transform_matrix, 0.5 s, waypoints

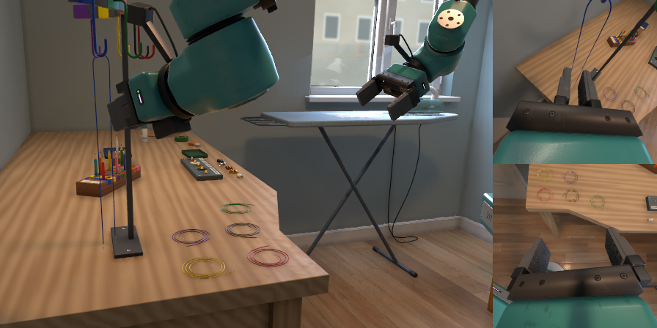R 437 -93 1046, 70 38 -60, 59 -78 20, 94. L 802 373 1052, 86 -36 -35, -39 -92 0, 16. Camera 527 916 1122, 19 -96 -22, -98 -20 3
right matrix: 0.393 0.591 0.705 0.437 0.497 -0.781 0.378 -0.093 0.774 0.202 -0.600 1.046; gripper: 0.094
left matrix: 0.328 -0.388 0.861 0.802 -0.134 -0.922 -0.364 0.373 0.935 0.004 -0.355 1.052; gripper: 0.016

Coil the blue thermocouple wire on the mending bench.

right matrix: 0.393 0.591 0.705 0.437 0.496 -0.781 0.378 -0.093 0.774 0.201 -0.600 1.046
left matrix: 0.303 -0.406 0.862 0.865 -0.145 -0.914 -0.379 0.348 0.942 -0.011 -0.336 1.032
